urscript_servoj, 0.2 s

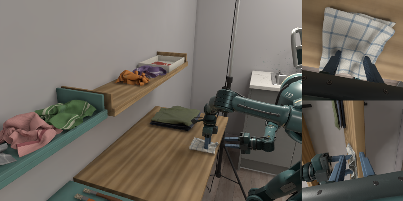R joints 16 32 -85 122 -60 -89 -10, 361 -89 818, 98 -4 -18, -19 -13 -97, 33. L joints 99 3 -122 82 -75 61 72, 456 -19 817, 0 0 -100, 0 -100 0, 53. Torso joints 354. Base. Camera 242 1232 1509, 38 -86 -33, -91 -41 1
servoj([0.2846, 0.5665, -1.4786, 2.1366, -1.0518, -1.5451, -0.1716]) # right
rq_move(180) # right
servoj([1.7253, 0.0515, -2.1243, 1.4260, -1.3045, 1.0616, 1.2592]) # left
rq_move(132) # left
set_torso([0.354])
set_base([0.000, 0.000, 0.0000])

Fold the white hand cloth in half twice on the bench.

servoj([1.7265, 0.0527, -2.1268, 1.4385, -1.3090, 1.0568, 1.2699]) # left
